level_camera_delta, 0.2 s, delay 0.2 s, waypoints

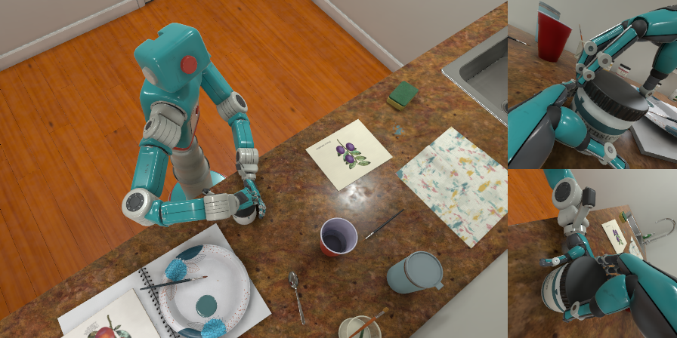R -36 953 351, 0 100 0, 75 0 66, 63, tips 9 -8 81, 14 70 82, 3 70 82, -9 67 80, -18 63 71. L -32 993 350, -53 19 -83, -84 0 54, 63, tips 10 23 71, 14 -85 72, 2 -86 72, -8 -86 70, -20 -82 56. Camera 1028, 0 90 44, 100 0 0

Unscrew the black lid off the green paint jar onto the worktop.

R504505508500517500489t502551492i499470502m501483500r501490501 L500500500501500500500t500494504i500508505m500504502r500507505l501506506
